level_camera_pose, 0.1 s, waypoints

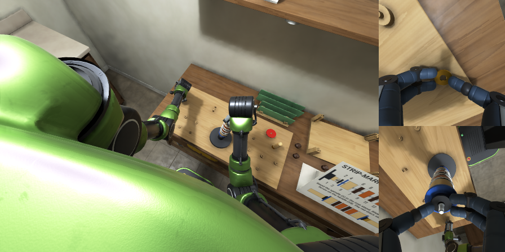R 215 629 316, -7 99 9, -76 1 -64, 23, tips 0 -20 128, 12 20 131, -12 20 131. L -58 904 632, 0 100 0, -35 0 94, 17, tips 0 18 129, 12 -16 130, -12 -16 130. Base. Camera 931, 0 92 40, 100 0 0
R554657329493599509424501436023t500500500i500500500m500500500 L485726408500600500465500594017t500500500i500500500m500500500 B500500500

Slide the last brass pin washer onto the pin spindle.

R554658329493599509424501436025t500499500i500502500m500502500 L492713401500600500466500594002t500495498i500504498m500504498
